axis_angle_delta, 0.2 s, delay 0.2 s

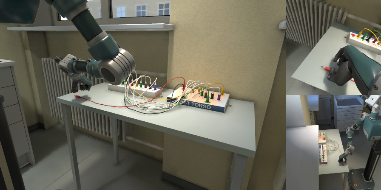R 361 94 33, 2 38 -92, 100 -1 2, 10, tips 18 29 107, 18 65 108, 7 44 74, -10 40 66, -21 39 60. Base. Camera -282 -678 338, 82 47 -32, 50 -87 1

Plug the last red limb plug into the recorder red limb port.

position: -1.0 0.3 -1.7; rotation: 0.94 0.31 -0.18 3.2; gripper: 1.0; thumb: 0.0 0.1 0.0; index: 0.0 0.0 0.0; middle: 0.0 0.0 0.0; ring: 0.0 0.0 -0.1; little: 0.0 0.0 0.0
